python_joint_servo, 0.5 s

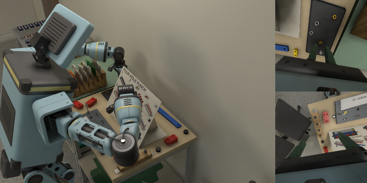R joints 108 71 -80 136 95 -96 65, 341 -295 241, 0 0 -100, 1 100 0, 110. L joints 97 33 -89 66 83 -80 33, 603 265 85, 0 -1 -100, 1 100 -1, 25. Torso joints 456. Base. Camera -168 -1279 1280, 40 69 -60, 85 -53 -4
right.servo_j([1.891, 1.243, -1.397, 2.365, 1.659, -1.675, 1.135])
right.gripper.move(0.110)
left.servo_j([1.701, 0.580, -1.546, 1.153, 1.449, -1.397, 0.573])
left.gripper.move(0.025)
torso.move(0.456)
base.move(0.000, 0.000, 0.000)

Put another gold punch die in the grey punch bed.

left.servo_j([1.656, 0.533, -1.547, 1.065, 1.425, -1.349, 0.536])
